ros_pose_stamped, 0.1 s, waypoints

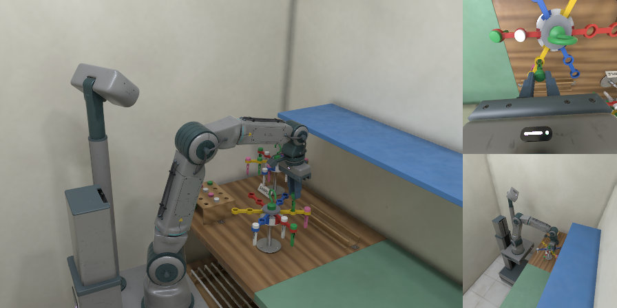R 528 23 219, 12 1 -99, -10 100 0, 21. Base. Camera -287 -1035 934, 43 81 -40, 89 -46 3
pose: {position: {x: 0.5277, y: 0.0228, z: 0.2187}, orientation: {x: -0.048, y: 0.997, z: 0.002, w: 0.060}}
gripper: {position: 0.0207}
base: {forward: 0.0000, left: 0.0000, turn_left: 0.000}

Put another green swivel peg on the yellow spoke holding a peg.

pose: {position: {x: 0.5274, y: 0.0231, z: 0.1776}, orientation: {x: -0.047, y: 0.997, z: 0.005, w: 0.056}}
gripper: {position: 0.0000}
